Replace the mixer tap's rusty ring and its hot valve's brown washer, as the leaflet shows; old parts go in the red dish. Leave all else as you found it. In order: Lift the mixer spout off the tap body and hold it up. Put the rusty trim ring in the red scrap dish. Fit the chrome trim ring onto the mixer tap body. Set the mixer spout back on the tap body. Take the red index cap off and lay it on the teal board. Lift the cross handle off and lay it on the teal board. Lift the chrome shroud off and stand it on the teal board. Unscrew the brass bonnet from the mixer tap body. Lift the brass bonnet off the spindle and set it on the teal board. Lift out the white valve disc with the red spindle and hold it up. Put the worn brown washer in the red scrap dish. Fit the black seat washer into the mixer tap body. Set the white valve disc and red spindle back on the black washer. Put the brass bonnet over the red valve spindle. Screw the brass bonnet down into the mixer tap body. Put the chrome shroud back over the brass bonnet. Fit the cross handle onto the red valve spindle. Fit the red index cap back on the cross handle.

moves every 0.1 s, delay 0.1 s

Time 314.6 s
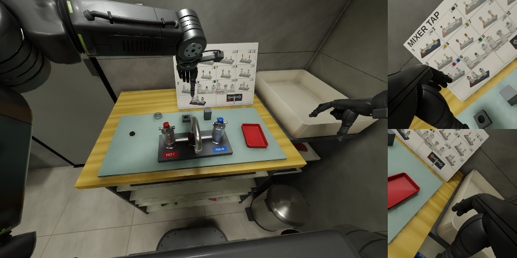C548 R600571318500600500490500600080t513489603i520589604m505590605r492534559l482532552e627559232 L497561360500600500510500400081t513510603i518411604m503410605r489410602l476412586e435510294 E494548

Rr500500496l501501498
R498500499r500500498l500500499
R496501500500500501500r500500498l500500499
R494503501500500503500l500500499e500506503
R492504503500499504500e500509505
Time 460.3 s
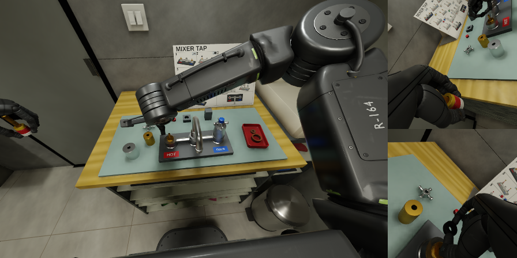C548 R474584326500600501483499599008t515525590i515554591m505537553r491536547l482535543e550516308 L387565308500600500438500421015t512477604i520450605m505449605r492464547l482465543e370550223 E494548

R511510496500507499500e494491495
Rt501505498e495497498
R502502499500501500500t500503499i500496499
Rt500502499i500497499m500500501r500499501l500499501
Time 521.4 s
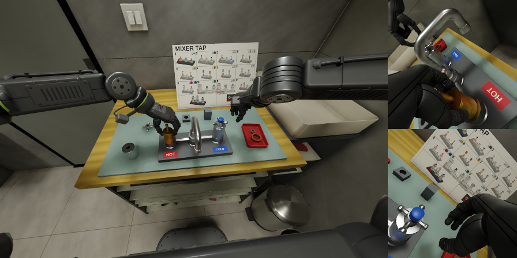C548 R536574333500600500491500600020t513523605i520556605m505556605r492534555l482533550e608519280 L477586325499600500400499500026t516481604i520440605m504443605r492465548l482465543e394532283 E494548

L500500498499547499500e525512524
L499500497500548500500
L499500496500545500500t490473490i499518495r499499499e530501522
L499499497500487500500t485473490e492501494
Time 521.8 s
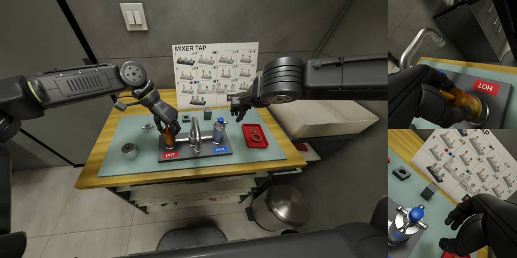C548 R536575333500600500491500600020t513523605i520556605m505556605r492534555l482533550e608519279 L477586325500600501413500549024t524479604i519440605m503445605r492465547l482465542e401537289 E494548

Lt481473489m502511495
hold
Lt483472489i499517495
hold
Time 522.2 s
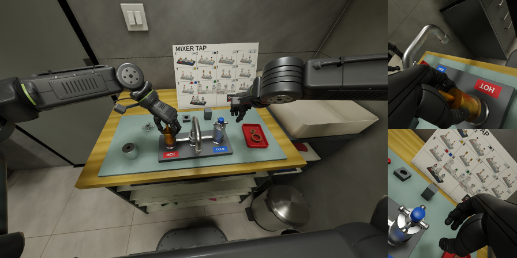C548 R536574333500600500491500600020t513523605i520556605m505556605r492534555l482533550e608519280 L477586325500600501405500533026t518480604i520440605m504443605r491464547l482465542e399537289 E494548

L500500500500502500500
hold
hold
hold
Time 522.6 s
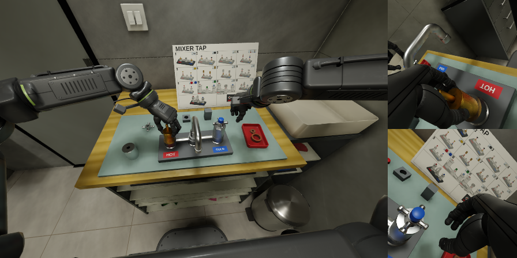C548 R536574333500600500491500600020t513523605i520556605m505556605r492534555l482533550e608519280 L477586325501600501405500532026t518480604i521440605m504443605r491464547l482465542e399537288 E494548

L500500499499497501500t493483495i499510498m501509497
L500499498499493501500t498497500i500502500m500502500
L500499498499490501500t500501500i500499500m500499500
L499499498499489500500
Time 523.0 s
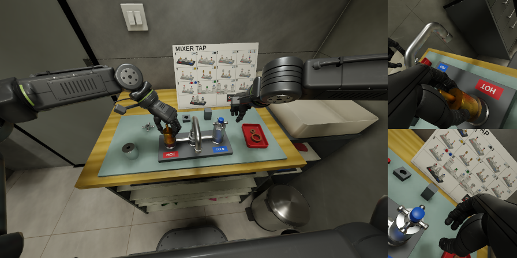C548 R536574333500600500491500600020t513523605i520556605m505556605r492534555l482533550e608519280 L477586325500600500404500528028t518482605i521440606m504443606r491464547l482465542e398537288 E494548

L499500498499492500500i500499500m500499500
L499500498500495500500t500500499i500499500m500498500
Lt499506500i500494500m500493500r500501501l500501501
L500498499500499500500t497509499i499492499m501489499l501502502
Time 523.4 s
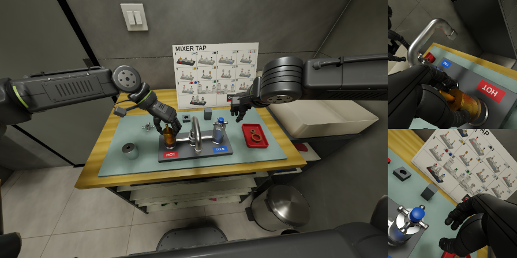C548 R536574333500600500491500600020t513523605i520556605m505556605r492534555l482533550e608519280 L477586325500600499402500519031t518483604i521438606m504440606r491464547l482465542e397536287 E494548

L500491499500499500500t496507500i499494500r500501504l500501503
L500481499500498500500t496502500i499499500m501497500l501502504e501490498
L497467498500493500500r500501506l500501505e497483492
L493455497500488500500t498502500i500498500m500498500e494476486
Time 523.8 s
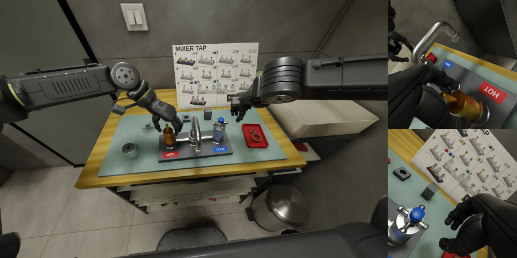C548 R536574333500600500491500600020t513523605i520556605m505556605r492534555l482533550e608519280 L477583325500600499402500517046t514490604i520432606m505431605r491465550l482467546e397535286 E494548

L485456494500484500500t499505500i500495500m500495500r500501504l500500503
L476465491500483500500r500500502
L463484487500481500500
L453503484500479500500t500501500
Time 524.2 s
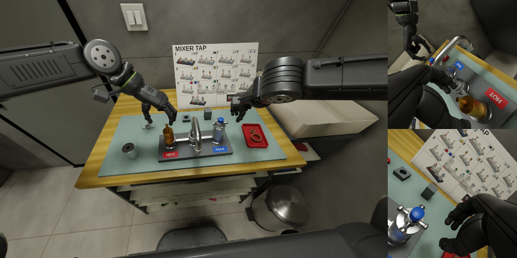C548 R536574333500600500491500600020t513523605i520556605m505556605r492534555l482533550e608519280 L472570323500600499400500501054t513494604i520428606m505427605r491466555l482467550e393528280 E494548

L447520482500477500500e462513451
L447532481500476500500
L449539482500476500500
L454541483500477501500
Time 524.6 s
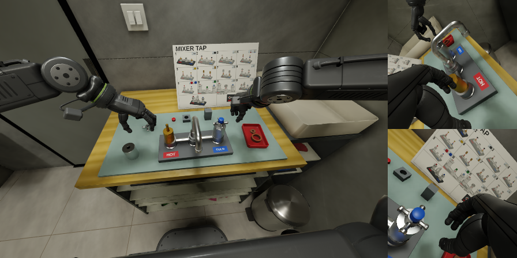C548 R536574333500600500491500600020t513523605i520556605m505556605r492534555l482533550e608519280 L456576318500600500403500475055t513494604i520427606m505427605r491466555l482467550e381532265 E494548

L464536487500481501500
L475528490500485501500
L486517494
hold
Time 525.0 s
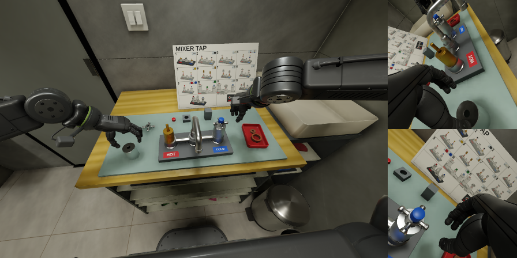C548 R536574333500600500491500600020t513523605i520556605m505556605r492534555l482533550e608519280 L444588315500600500410500455055t513494604i520427606m505427605r491466555l482467550e374540252 E494548

hold
L500500499
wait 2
L499509499
L498518499
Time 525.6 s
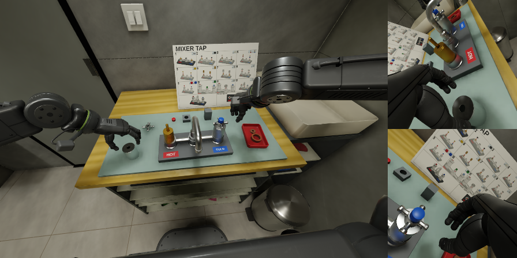C548 R536574333500600500491500600020t513523605i520556605m505556605r492534555l482533550e608519280 L443589314499600499411499454055t513494604i520427606m505427605r491466555l482467550e373541250 E494548

L498522499
L499519499
L500512499
hold
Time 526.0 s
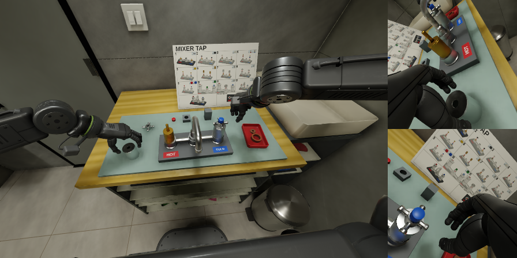C548 R536574333500600500491500600020t513523605i520556605m505556605r492534555l482533550e608519280 L442595314499600499411499454055t513494604i520427606m505427605r491466555l482467550e373543250 E494548

hold
Lt500497500i500502500m500503500
Lt500494500i500504500m500505500
L500499499i500504500m500505500
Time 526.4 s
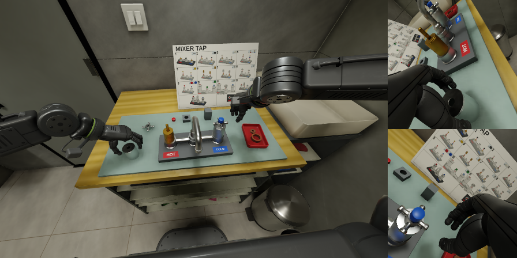C548 R536574333500600500491500600020t513523605i520556605m505556605r492534555l482533550e608519280 L442596314499600499411499454054t513494604i520427606m505427605r491466555l482467550e373543250 E494548

Lt500495500i500504500m500505500
Lt500496500i500505500m500505500
Lt500496500i500505500m500505500
Lt500496500i500505500m500505500
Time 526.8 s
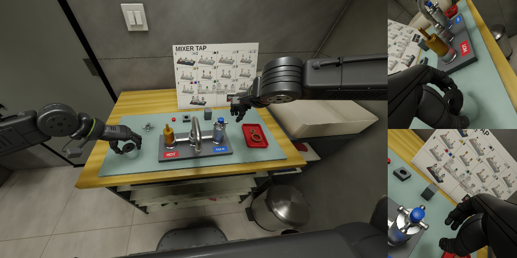C548 R536574333500600500491500600020t513523605i520556605m505556605r492534555l482533550e608519280 L442596314499600499411499454042t513488604i520433606m505434605r491466555l482467550e373543250 E494548

Lt500501500i500506500m500501500
Li500503500
Lt500494499m500503499
Lt501486498i499503499m500506498r500500498l501499498
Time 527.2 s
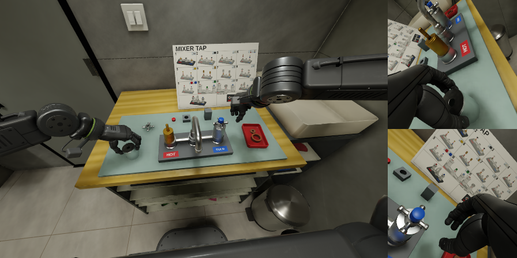C548 R536574333500600500491500600020t513523605i520556605m505556605r492534555l482533550e608519280 L442596314499600499411499454039t513489605i520438606m505436606r491466555l482467550e373543250 E494548

Lt501489499i499502499m500504499
L501498499t501490499i499504499m500505499r500500498
L501492499501499499500t500490499i499505499r500500498l500500498
L504483500501497499500r500500498
L513469503500493500500r500500498l500500498e504485507
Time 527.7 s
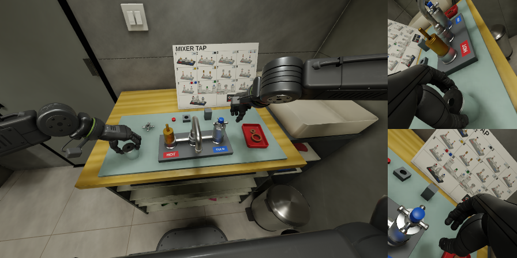C548 R536574333500600500491500600020t513523605i520556605m505556605r492534555l482533550e608519280 L442596314500600500411499454037t513486604i520437605m505436605r491466553l482466548e373543250 E494548

L524457506500490500500r500500498l500500498e509475516
L534449509500487500500
L541446511500485500500t501488498i500506499m500506498r500500498l500499498
L545446512500484500500t501487498m500507498r500499498
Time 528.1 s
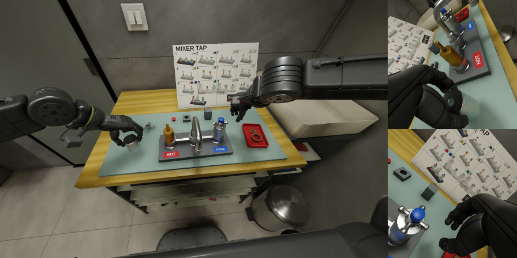C548 R536574333500600500491500600020t513523605i520556605m505556605r492534555l482533550e608519280 L448584316500600500416500445037t513486604i520437605m505436605r492466550l482466545e375537253 E494548

L548448512500483500500t501485497i500507499m500508498r500499498l500499498
L551451513500483500500r500499498e535452532
L551457513501484499500e540453530
L546470512501486499500i499507499r500499499
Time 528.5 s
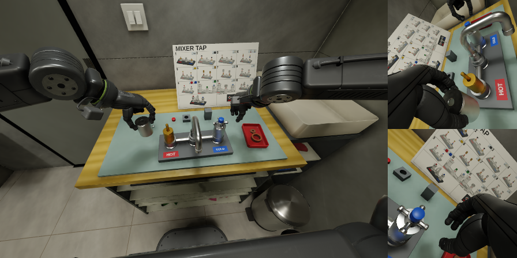C548 R536574333500600500491500600020t513523605i520556605m505556605r492534555l482533550e608519280 L463567320499600499428499431036t513486604i520437605m505437605r492465548l482465543e384523264 E494548

L538487509501489499500
L524508506501492500500
L513525502
L505532500
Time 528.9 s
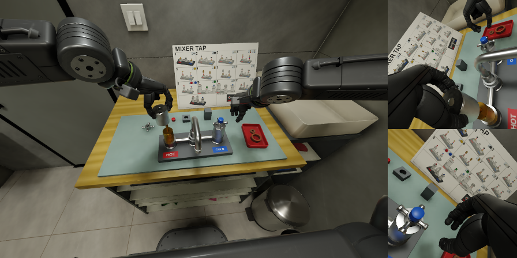C548 R536575333500600500491500600020t513523605i520556605m505556605r492534555l482533550e608519280 L476561324500600500438500422036t513486604i520437605m505436605r492464547l481465543e394513271 E494548

L501530499500499499500
L500520499e501505505
hold
hold
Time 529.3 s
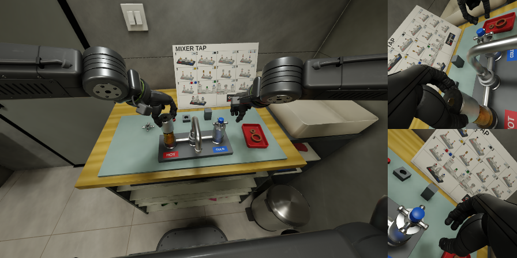C548 R536574333500600500491500600020t513523605i520556605m505556605r492534555l482533550e608519280 L477571324500600500439500420036t513486604i520437605m505436605r492464547l481465543e395515274 E494548

hold
L499500499
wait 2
L498499499
L498500499
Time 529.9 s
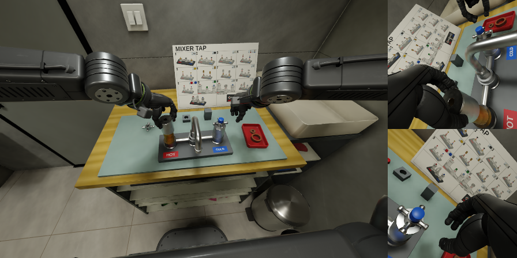C548 R536575333500600500491500600020t513523605i520556605m505556605r492534555l482533550e608519280 L477572324500600500439500420036t513486604i520437605m505436605r492464547l481465543e395515274 E494548

L498503499
L499505499
L500507499
L500507499
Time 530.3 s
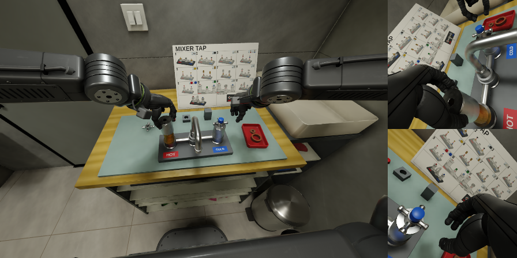C548 R536574333500600500491500600020t513523605i520556605m505556605r492534555l482533550e608519280 L477573324500600500439500420036t513486604i520437605m505436605r492464547l481465543e395516274 E494548

L500507499
L500507499
L500507499
L500507499
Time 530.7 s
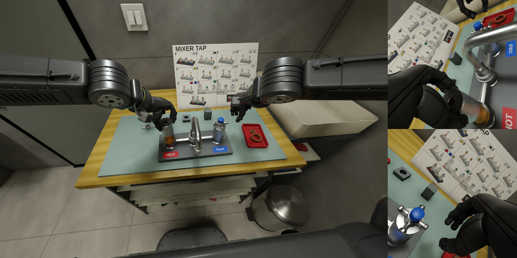C548 R536575333500600500491500600020t513523605i520556605m505556605r492534555l482533550e608519280 L477575324500600500440500420036t513486604i520437605m505436605r492464547l481465543e395517275 E494548

L500507498
L500507498
L500507499
L499507499
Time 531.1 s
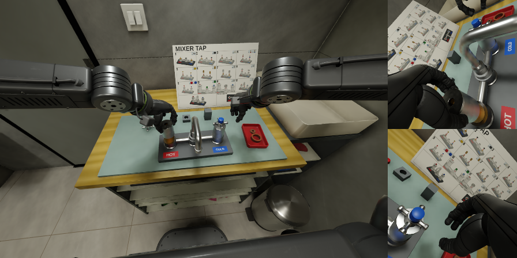C548 R536575333500600500491500600020t513523605i520556605m505556605r492534555l482533550e608519280 L477578324500600500439500420036t513486604i520437605m505436605r492464547l481465543e395518276 E494548

L499507499
L500506499
L500506499
L500506499
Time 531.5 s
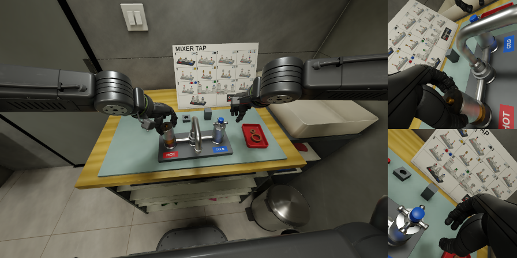C548 R536575333500600500491500600020t513523605i520556605m505556605r492534555l482533550e608519280 L477580324500600500439500420036t513486604i520437605m505436605r492464547l481465543e395519277 E494548

L500507499
L500507499
L500507499
L500507499
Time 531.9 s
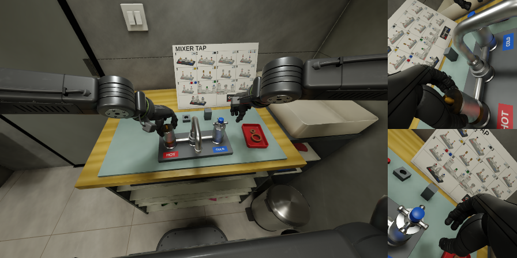C548 R536575333500600500491500600020t513523605i520556605m505556605r492534555l482533550e608519280 L477582324500600500439500420036t513486604i520437605m505436605r492464547l481465543e395520277 E494548

L500507499t502486497
L500506499
hold
hold
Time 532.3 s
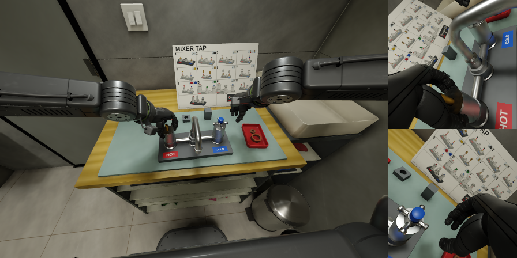C548 R536575333500600500491500600020t513523605i520556605m505556605r492534555l482533550e608519280 L477585324500600500439500420036t513486604i520437605m505437605r492464547l481465543e395521278 E494548

hold
L499501499t501489498i499505499m500506498
Lt500496500i500502500m500502500e502497500
L499501499500499500500t500501500i500499500m500499500
L499500498t500501500i500498500m500498500
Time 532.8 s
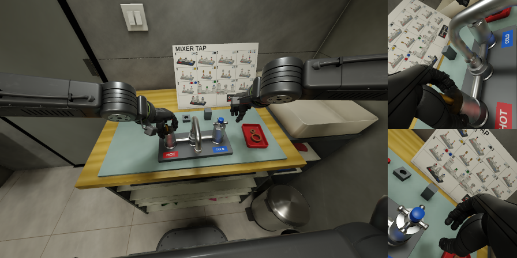C548 R536575333500600500491500600020t513523605i520556605m505556605r492534555l482533550e608519280 L477585325500600500439500420037t514487604i520437605m505436605r492464547l481465543e395521278 E494548

L500494498t500501500i500498500m500498500
L500487499t500502500i500497500m500497500
L498482501t500505500i500494500m500495500r500500501l500500501
L495481503t499496500i500503500m500503500r500502508l501502507
